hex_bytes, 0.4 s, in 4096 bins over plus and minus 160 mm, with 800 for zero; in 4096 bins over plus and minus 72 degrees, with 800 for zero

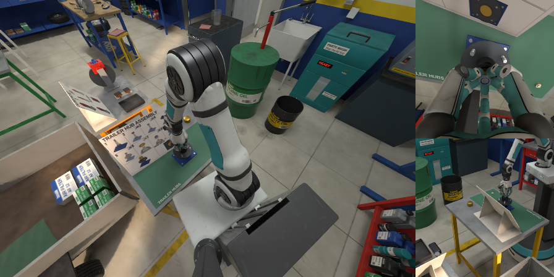R -166 760 443, -1 100 0, 100 1 9, 20, tips 0 -17 146, 18 -6 146, 11 15 146, -11 14 146, -17 -5 146. Base. Camera 894, 0 84 55, 100 0 0

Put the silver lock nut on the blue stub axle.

80880380C803804C04DE27F373D86791E7898B588D8E18967578DF8A47367AD875800800800
